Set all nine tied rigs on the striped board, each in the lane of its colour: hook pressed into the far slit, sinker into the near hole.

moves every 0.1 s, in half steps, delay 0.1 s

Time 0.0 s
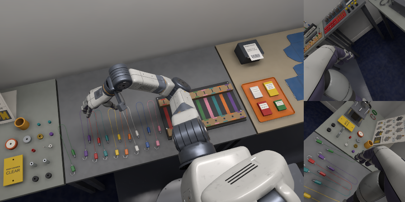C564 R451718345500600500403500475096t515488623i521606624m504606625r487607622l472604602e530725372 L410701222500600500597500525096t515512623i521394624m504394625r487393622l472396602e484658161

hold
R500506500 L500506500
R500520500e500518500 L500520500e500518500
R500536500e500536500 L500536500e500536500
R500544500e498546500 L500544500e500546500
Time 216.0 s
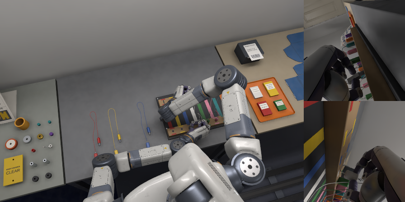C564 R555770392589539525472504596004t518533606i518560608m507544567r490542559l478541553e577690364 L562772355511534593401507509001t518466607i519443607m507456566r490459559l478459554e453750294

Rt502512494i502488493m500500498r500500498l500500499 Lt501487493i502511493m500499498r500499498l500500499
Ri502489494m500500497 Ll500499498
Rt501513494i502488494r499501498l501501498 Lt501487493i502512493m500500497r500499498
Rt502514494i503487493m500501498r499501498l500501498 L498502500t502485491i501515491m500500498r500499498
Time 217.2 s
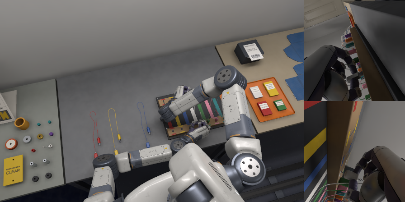C564 R555771392589539525472503596004t518534606i518559608m507545562r490544555l477542550e577691363 L563773355511534593401507509001t516465606i520443608m507455563r490457556l478458551e454750293

R502522502t504521488i504480486 L500512502t504487493i502514491
R502526502t505523486i505478484m500500501l501499501 L501516504t504484491i503516489
R504528501t506525484i506476482 L499520504t505482489i503518487
R504528503496498499500t505525484 L499520506t506479487i504520485m500500501
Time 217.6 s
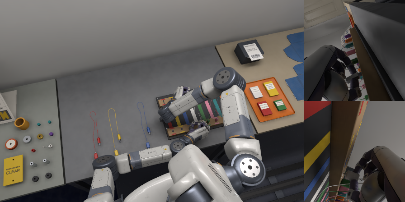C564 R555772392589539525472503596003t516534606i518559608m507545562r490544555l478542550e576693363 L562773355511534593401507509001t516465606i519443608m507455562r489457556l478458551e454751293

R503524504 L499522506t506477485i505522483
R502520502t505526484i506476482 L499524506t507475483i506524481
R502518500 L499526506
R504518499 L499526506t506475482
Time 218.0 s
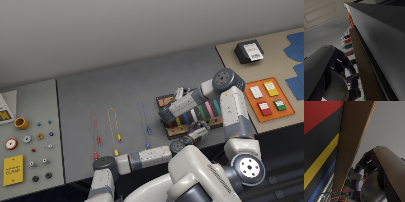C564 R555774392589538525471503596002t516535605i518559608m507545563r490544555l478542551e576694363 L562774354512533594401507510001t515464606i518443608m507455563r489457555l478458551e454751292

R504518499 L499528508
R504518497
L497520508
hold
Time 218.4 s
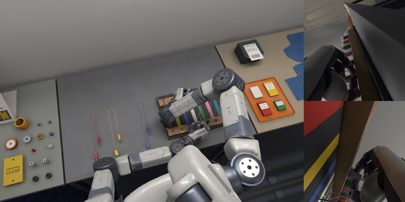C564 R555774392589539526471502596002t515535605i518559608m507545563r490544555l478542551e576694363 L562776354512533593401507510000t514464605i518442609m507455563r489457555l478458551e454752291

hold
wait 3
R504516499t504516491i504483490 L499516508t504485491i504517489
R504514499t501503499i501496499 L499514508t501497499i501504499
R504510499t500498500i500501500 L499510508t500502500i500499500
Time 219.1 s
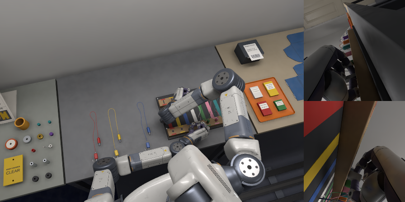C564 R555774392589539525471503596003t515535605i518559608m507545563r490544555l478542551e576694363 L562776354512534593401507510000t514464605i518442609m507455563r489457555l478458551e454752291

R506506499t500496500i500503500 L497504510t500504502i499496500
R504500499t500493500i499506499m500499502r500499501l500499501 L497498508t501507501i499492500m500501502r500501501l500501501
R500492498t501493501m500499505r500496503 L498492502t502507501i499493500m500501505r500501502l500500503
R490484497t502497501i499504499m500500506r500496505l501498505 L499486490t503503500i500495499m500500506r500500505l501501504
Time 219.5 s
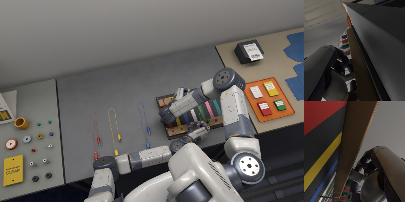C564 R556775392589539525471505596011t515529605i517565608m507545564r490543556l478541551e577694363 L562776355511535593401507509009t514470606i517436609m507455564r489458556l477459551e454752292

R483480496t502500501i500501500m500500506r500499506l501499504e486486502 L498480482i500500499m500500506r500501504l502503504e491492507
R477476495498498502500i500499500m500500505r500500504l501498504 L495468476498500500500m500500505r501502506l501502505
R479474493495496505500m500499504r500500502l500500504 L490458473494498499500t501499500i500502500m500501504
R485472494487490508500t501500500m500499503r500500502l500500504 L478452471486498500500m500501503r500501504
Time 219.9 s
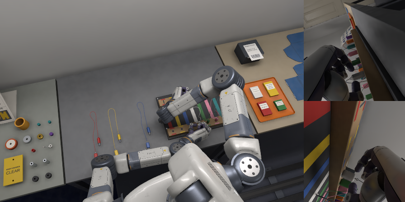C564 R552770391588540525470505595013t517528606i517566608m507544572r490540562l479539556e575691364 L561771352511535593401507509011t517471606i517434608m507456572r490460563l478461557e452750293

R494474497481486511500r500500502l500500502 L464454469480496501500l501500502
R498476498478482513500r500500502l501500501 L449456462476496499500r500500502
R500478498474478516500r500500502e569466491 L436462458471494498500e468484502
R497478494472478516500e583478485 L430466457469494498500e436468504
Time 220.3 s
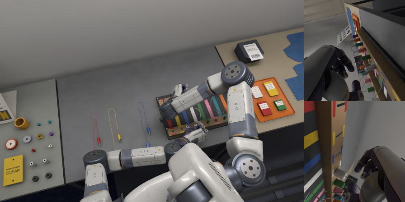C564 R550766390582550528460515590012t517528606i517566608m507543574r490540565l479539559e582684363 L553762344509548587401509506009t517470606i517435608m507457574r490460566l479461560e445745296

R495480491472478518500e586492480 L425470455469494498500e432460505
R490482485474478518500e578498478 L426472457470494500500e434458501
R487484480472476518500 L428474457470494500500
R483484476472476516500 L430472459469494498500
